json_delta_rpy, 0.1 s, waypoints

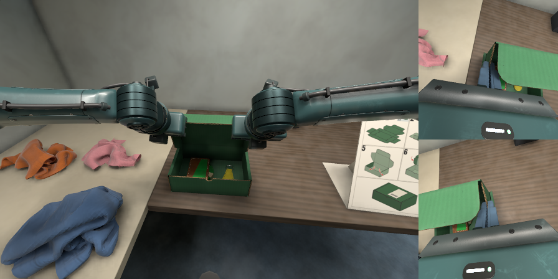R 515 -111 176, 70 -6 -71, -7 -100 1, 2. L 535 105 176, 70 -8 -71, -12 -99 -1, 2. Base. Head 0 36. Camera 117 0 453, 81 0 -59, 0 -100 0

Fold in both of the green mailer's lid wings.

{"right": {"position": {"x": -30.0, "y": 10.0, "z": -40.0}, "rotation": {"roll": 0.3, "pitch": -19.9, "yaw": -4.6}, "grip": 0.00}, "left": {"position": {"x": -30.0, "y": 0.0, "z": -40.0}, "rotation": {"roll": -5.1, "pitch": -18.8, "yaw": 5.3}, "grip": 0.00}, "base": {"forward": 0.0, "left": -0.2, "turn_left": 0.0}, "head": {"pan": 0.6, "tilt": 0.1}}
